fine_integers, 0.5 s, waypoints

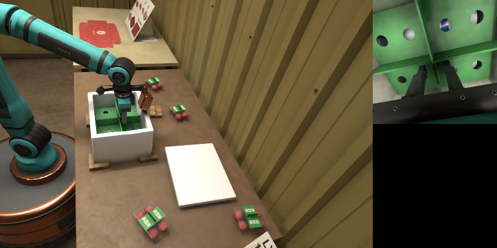R 492 -142 120, 0 0 -100, -10 100 0, 34. Base. Camera 466 -950 810, 28 71 -65, 96 -23 15
49185,-14228,12000,1548,-31377,-20,3395,0,0,0

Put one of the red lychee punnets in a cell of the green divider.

50068,-19359,20143,-773,-31414,-14,3394,0,0,0
